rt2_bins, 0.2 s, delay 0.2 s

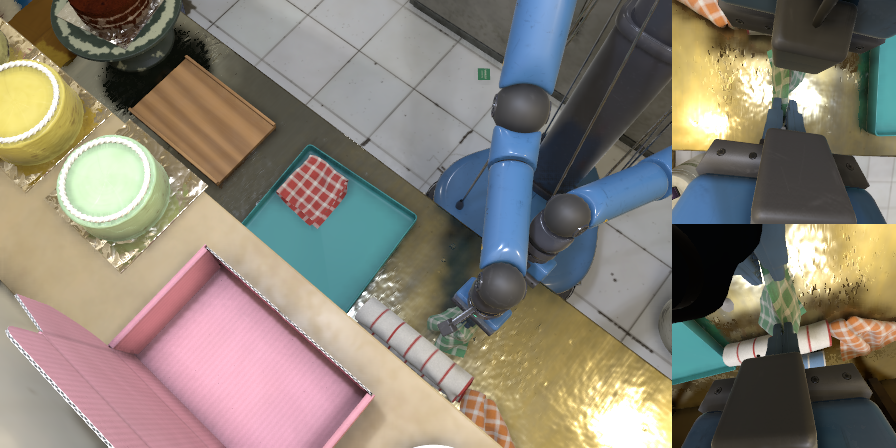R 587 92 941, 10 -1 -99, 5 100 0, 3. L 501 94 946, 54 -2 -84, -6 -100 -1, 9. Base. Camera 864 76 2078, -20 -26 -94, -68 73 -5

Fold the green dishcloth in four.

0 126 130 120 128 128 128 244 126 131 120 128 128 128 241 128 128 128
